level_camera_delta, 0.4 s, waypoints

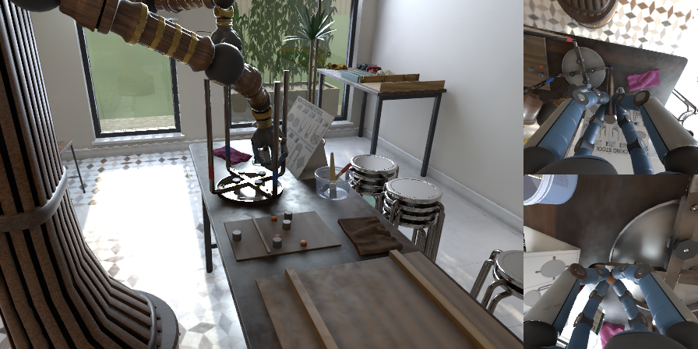R 50 600 1458, 19 97 14, -97 16 20, 15, tips 0 -17 178, 17 0 178, 0 18 178, -18 0 178. L -138 262 1531, 0 100 0, -94 0 34, 14, tips 0 16 179, 17 0 179, 1 -17 180, -17 0 179. Base. Camera 685, 0 40 92, 100 -1 0

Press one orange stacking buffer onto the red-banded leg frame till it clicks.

R500517500500500500485t501507496i489501494m501491495r504500498 L500500500500500500486t498488493i487500493m498518490r517501491 B500500500
